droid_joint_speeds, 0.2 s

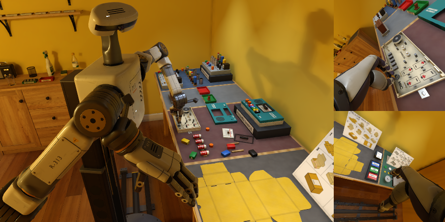R joints -50 71 95 119 93 -98 10, 325 -502 492, 0 0 -100, 100 0 0, 96, tips 15 -12 123, 21 106 124, 4 106 125, -13 107 122, -28 104 102. L joints 72 85 -128 122 -139 83 -12, 233 493 69, 0 0 -100, 33 -94 0, 5, tips 16 -36 123, 23 -55 125, 5 -56 125, -10 -42 57, -22 -41 52. Torso joints 819. Base. Camera 408 -871 891, -16 86 -48, 99 16 -5

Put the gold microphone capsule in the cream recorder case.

[0.01, -0.01, 0.01, 0.01, 0.01, -0.01, 0.01, 0.00, 0.000, 0.000, 0.000, 0.000, 0.000, 0.000, 0.000, 0.000, 0.000, 0.000, 0.000, 0.000, 0.000, 0.000, 0.000, -0.10, -0.01, -0.06, -0.12, -0.16, -0.21, -0.06, 1.00, 0.000, 0.000, 0.000, 0.000, 0.000, 0.000, 0.000, 0.000, 0.000, 0.000, 0.000, 0.000, 0.000, 0.000, 0.000, 0.000, 0.000, 0.000, 0.00]
